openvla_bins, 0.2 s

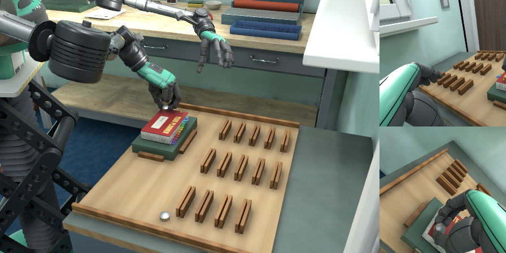R -71 -63 1062, 4 85 52, 98 6 -17, 13, tips 16 34 123, 23 60 125, 6 63 124, -11 43 56, -22 42 51. L 66 -193 1177, -10 99 -12, -58 4 81, 96, tips 15 12 123, 21 -106 124, 4 -106 125, -13 -107 122, -28 -104 102. Base. Camera 580, 0 -86 -52

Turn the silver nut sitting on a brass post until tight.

129 128 128 129 194 168 0 128 128 128 128 129 128 128 128 128 128 128 128 128 128 128 128 128 128 128 128 128 255 128 128 128 128 128 128 128 128 128 128 128 128 128 128 128 128 128 128
